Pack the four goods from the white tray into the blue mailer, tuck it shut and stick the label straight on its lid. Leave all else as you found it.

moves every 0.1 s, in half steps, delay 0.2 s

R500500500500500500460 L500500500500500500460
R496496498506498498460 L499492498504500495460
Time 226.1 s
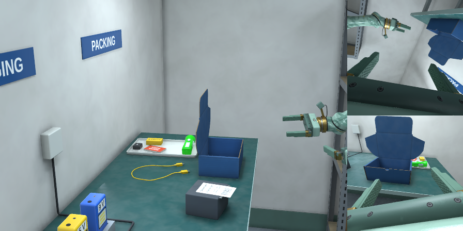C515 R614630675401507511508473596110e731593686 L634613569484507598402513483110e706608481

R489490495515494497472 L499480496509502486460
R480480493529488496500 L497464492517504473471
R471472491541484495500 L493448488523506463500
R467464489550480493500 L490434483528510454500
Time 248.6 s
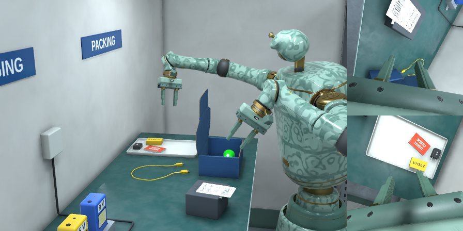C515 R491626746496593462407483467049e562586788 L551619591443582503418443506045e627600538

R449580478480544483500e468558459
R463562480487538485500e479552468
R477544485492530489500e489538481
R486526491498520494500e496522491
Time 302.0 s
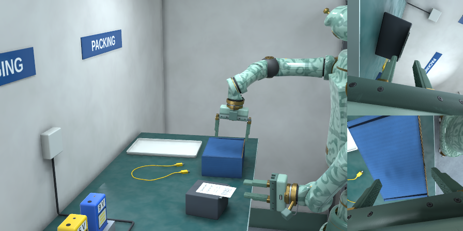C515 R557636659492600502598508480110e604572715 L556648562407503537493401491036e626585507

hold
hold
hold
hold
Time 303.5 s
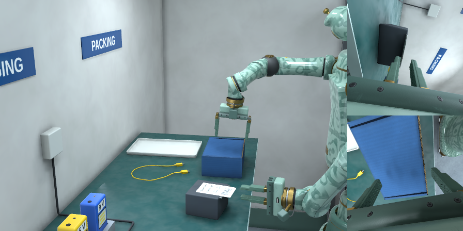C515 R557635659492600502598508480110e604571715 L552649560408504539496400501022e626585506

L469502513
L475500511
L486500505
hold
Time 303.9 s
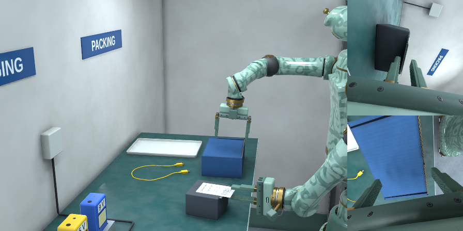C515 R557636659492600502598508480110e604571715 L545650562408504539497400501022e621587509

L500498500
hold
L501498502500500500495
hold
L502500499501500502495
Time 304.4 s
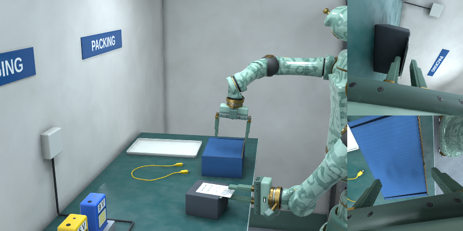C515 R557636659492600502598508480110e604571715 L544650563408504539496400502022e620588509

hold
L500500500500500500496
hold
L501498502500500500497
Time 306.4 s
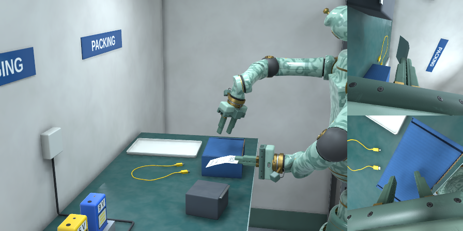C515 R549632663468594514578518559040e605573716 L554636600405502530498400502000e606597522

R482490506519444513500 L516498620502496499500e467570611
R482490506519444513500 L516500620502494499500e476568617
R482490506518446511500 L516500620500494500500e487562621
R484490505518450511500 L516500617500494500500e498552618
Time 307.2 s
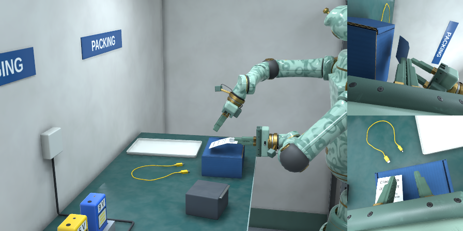C515 R541628665446584505516504599040e608576725 L559635647403503523498400501000e595623568

L506500535e506506538
L503500518
L502500506
R500498500
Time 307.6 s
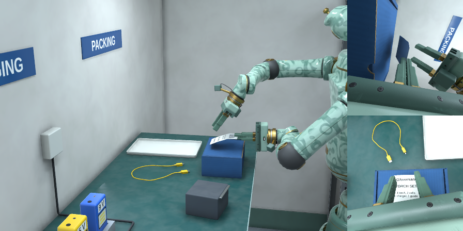C515 R540628665443582501502500600040e608577727 L561635661402504521497400501000e597626580

hold
R501502502 L502502499
R500518500 L502510499500500497500
R500536500 L503520498500500493500
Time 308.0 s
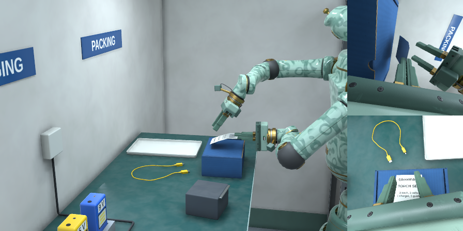C515 R540628665443582501502500600040e608577727 L561635662402504521497400501000e597626581

R500546497 L505524496497500490500
R502550499 L505524496497500490500
R502550499 L505522496498500491500
R500546500 L505522496498500491500
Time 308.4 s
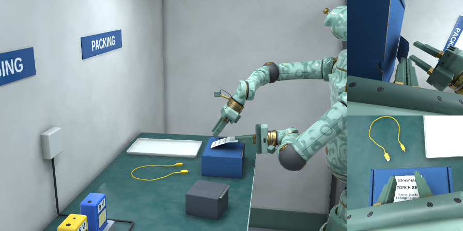C515 R540635665443582501502500600040e608581726 L562639662403509521491400502000e598627580

R500534500 L503514498
R502526499
R500518500
R500516500
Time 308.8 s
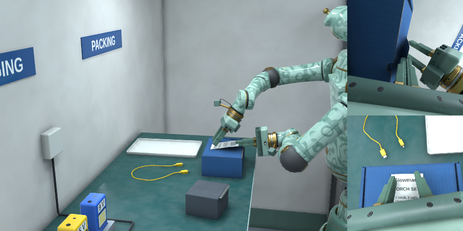C515 R540644665443582501502500600040e609587725 L563643661403514521486401503000e599628580

R502510499
hold
hold
L502496499500500500513
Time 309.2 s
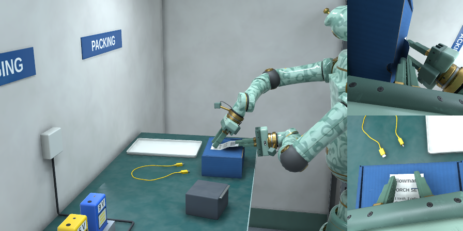C515 R540646665442582501502500600040e609588725 L563643661403514521486401503000e599628580

L502492496
L503492483
L504494465e496494468
L505494449e494492452
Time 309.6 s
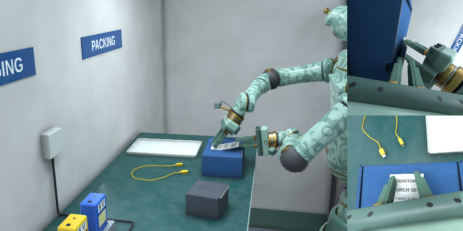C515 R540646665442582502502499600040e609588725 L563642661403514521486401503013e599628579

L504490438499500498500e495488439
L500486426497504492500
L498480417497508485500
L495476409497510482500
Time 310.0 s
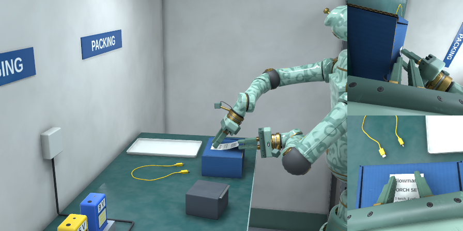C515 R540646665442582502502499600040e609588725 L564640649404515521485401504013e598627570

R502506499 L492474409496510481500e493430389
R504498499 L492474412493510480500e498418392
R510488497 L495476419494510482500e508418400
R531482495 L498482437497508485500
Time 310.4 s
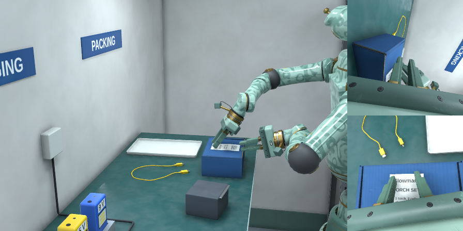C515 R540646665442582502502499600040e609588725 L563636631408528528473404508013e596616548

R547484490 L500486456497506490500
R544500492 L499492478
R526514495
R513518498
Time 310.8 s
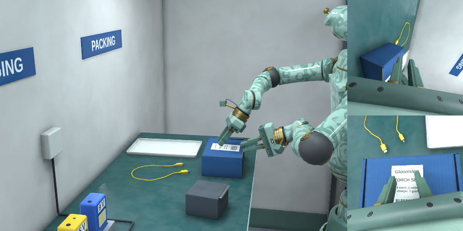C515 R545643664443582501502500600040e610587727 L563633620413537532465407512013e599602531

R504516499
hold
hold
R504496499
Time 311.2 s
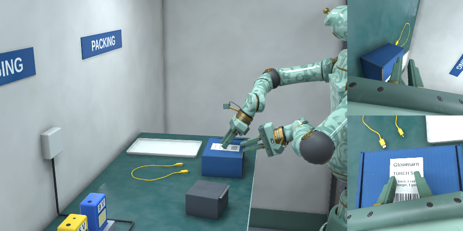C515 R549646663443582501502500600040e610588727 L563632619413538532465407513013e599601530

R512488499
R530482493
R547486490
R543500491
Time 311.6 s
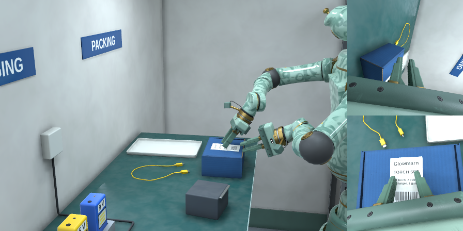C515 R550645663443582501502500600040e610588728 L562632619413538532465407513013e599602530

R526514495
R513520498
R504516499
R502508499
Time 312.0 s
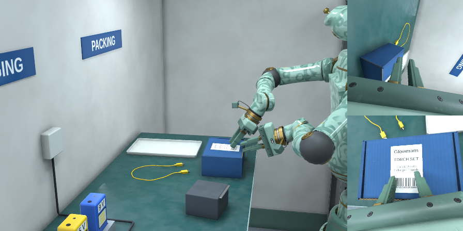C515 R558646661443582501502500600040e611587729 L562632619413538532465407513013e599602530

hold
hold
hold
hold
R502488499499500498520
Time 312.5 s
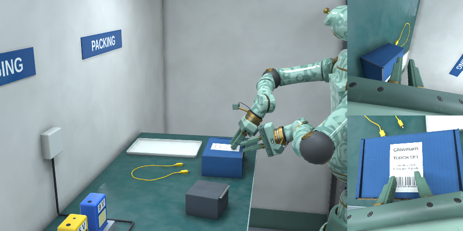C515 R558646661443582501502500600040e611588729 L563632619413538532465407513013e599602530

R503466500
R508444511
R519434523 L502498499
R535436544e520448547
R547442560
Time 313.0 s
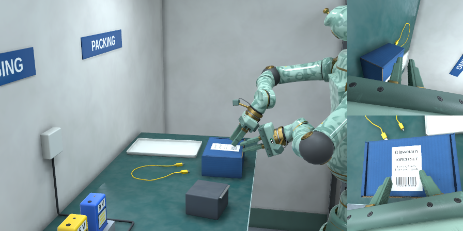C515 R559641662443582501502500600060e611585730 L562632619413538532465407513013e599602530

R554446570
R555448571
R553450568
R548454562
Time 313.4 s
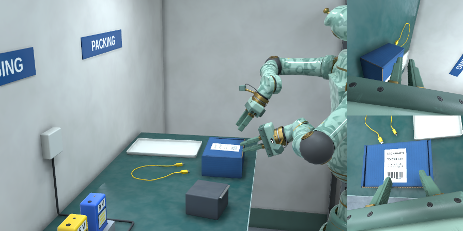C515 R567628673443582501502500600060e617575742 L562632619413538532465407513013e600601530

R538464549
R528474534
R515486517
hold
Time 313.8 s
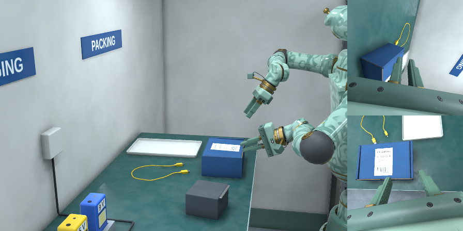C515 R577619686443582501502500600060e628569755 L563632619413538532465407513013e600601530

hold
hold
hold
hold
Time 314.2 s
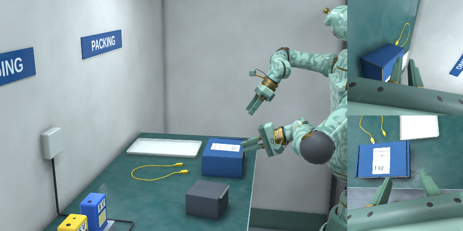C515 R579617688443582501502500600060e630568757 L562632619413538532465407513013e600601530

hold
hold
hold
hold
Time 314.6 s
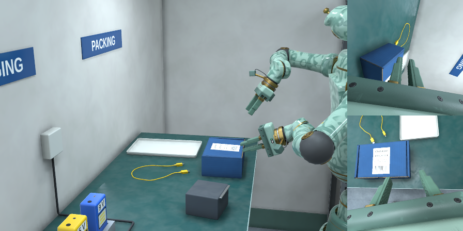C515 R579617688443582501502500600060e630568757 L562632619413538532465407513013e600601530

hold
hold
hold
hold
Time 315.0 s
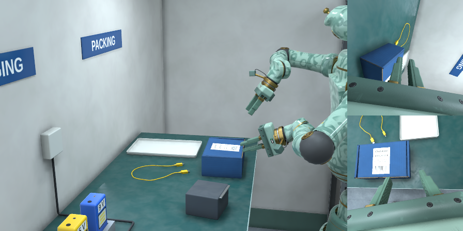C515 R579617688443582501502500600060e630568757 L562632619413538532465407513013e600601530

done
